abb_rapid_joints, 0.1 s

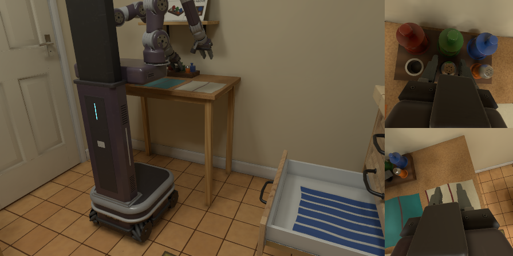R joints 22 5 23 127 -43 -17 28, 451 -300 954, 64 -4 -77, -7 -100 -1, 38. L joints -23 47 17 84 62 -13 -47, 619 5 838, 64 -5 -76, -7 -100 0, 52. Torso joints 648. Base. Camera -1068 -939 1167, 83 41 -38, 44 -90 -2
T_ROB_R: MoveAbsJ [22.3,4.7,22.7,126.8,-43.4,-17.4,28.2], vmax, fine, tool0;
T_ROB_R: g_MoveTo 37.8;
T_ROB_L: MoveAbsJ [-22.6,46.9,16.6,84.0,62.1,-13.4,-47.1], vmax, fine, tool0;
T_ROB_L: g_MoveTo 51.6;
Set_torso [647.8];
Set_base [0.0,0.0,0.0];

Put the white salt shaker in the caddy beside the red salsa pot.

T_ROB_R: MoveAbsJ [22.3,4.7,22.7,126.9,-43.4,-17.5,28.2], vmax, fine, tool0;
T_ROB_L: MoveAbsJ [-23.4,41.3,17.5,89.0,62.1,-13.9,-46.5], vmax, fine, tool0;
Set_base [-0.1,-0.1,0.0];
